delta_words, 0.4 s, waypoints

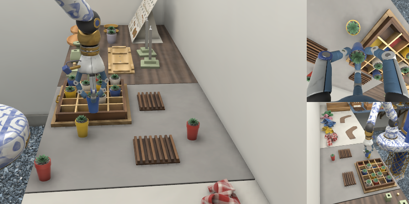R -194 513 1092, 0 100 -1, -24 1 97, 39, tips 0 -28 146, 24 13 146, -24 14 146. Base. Camera 639, 1 44 90, 100 -2 0

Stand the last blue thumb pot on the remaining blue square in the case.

R left 48 down 7 away 113 ccw 5 close 14t500506498i491495497m509495497 B500500500
